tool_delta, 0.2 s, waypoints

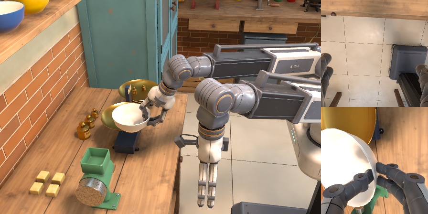R -53 681 945, -44 89 12, 86 46 -23, 0, tips 0 -7 144, 12 7 146, -12 8 146. L 110 612 590, 0 100 0, 15 0 99, 126, tips 0 75 145, 12 -74 147, -12 -74 147. Camera 896, -1 55 83, 100 1 0

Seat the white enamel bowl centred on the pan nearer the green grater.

R549466508500502503500t500526483i500480489m500479489 L500500500500500500500
